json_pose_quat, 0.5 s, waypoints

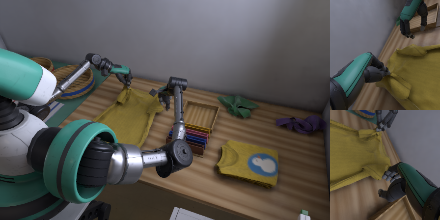R 623 -181 901, 3 2 -100, 72 69 4, 34, tips 15 22 124, 21 71 126, 4 71 125, -12 72 122, -27 74 109. L 665 35 944, 10 -10 -99, -69 71 -14, 0, tips 12 -53 122, 22 -48 125, 1 -51 127, -13 -47 122, -28 -49 110. Base. Camera -257 -536 1680, 71 29 -65, 35 -94 -3
{"right": {"position": [0.623, -0.181, 0.901], "rotation": [0.008, 0.392, 0.920, 0.017], "gripper": 0.034, "thumb": [0.015, 0.022, 0.124], "index": [0.021, 0.071, 0.126], "middle": [0.004, 0.071, 0.125], "ring": [-0.012, 0.072, 0.122], "little": [-0.027, 0.074, 0.109]}, "left": {"position": [0.665, 0.035, 0.944], "rotation": [0.027, -0.376, 0.924, -0.066], "gripper": 0.000, "thumb": [0.012, -0.053, 0.122], "index": [0.022, -0.048, 0.125], "middle": [0.001, -0.051, 0.127], "ring": [-0.013, -0.047, 0.122], "little": [-0.028, -0.049, 0.110]}, "base": [0.000, 0.000, 0.000]}

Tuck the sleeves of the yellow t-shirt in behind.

{"right": {"position": [0.623, -0.181, 0.902], "middle": [0.004, 0.071, 0.124]}, "left": {"position": [0.661, 0.001, 0.924], "rotation": [0.029, -0.454, 0.888, -0.065], "thumb": [0.019, -0.079, 0.107], "index": [0.018, -0.029, 0.116], "middle": [0.005, -0.038, 0.120]}}
